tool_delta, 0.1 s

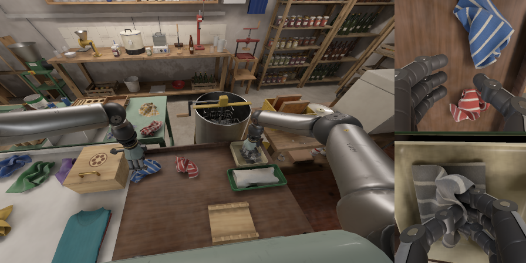R 344 726 490, 15 99 2, -97 15 -21, 0, tips 0 -5 143, 23 2 145, 0 12 148, -23 0 144. L -280 591 342, 0 100 -1, -10 1 99, 32, tips 0 26 145, 23 -24 147, 0 -24 146, -23 -24 147. Base. Camera 777, 0 73 69, 100 0 0

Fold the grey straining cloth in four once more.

R500507505t500507497i500500500m500490496r500500500 L500500500500500500501t500500500i500500500m500500500r500500500 B500500500
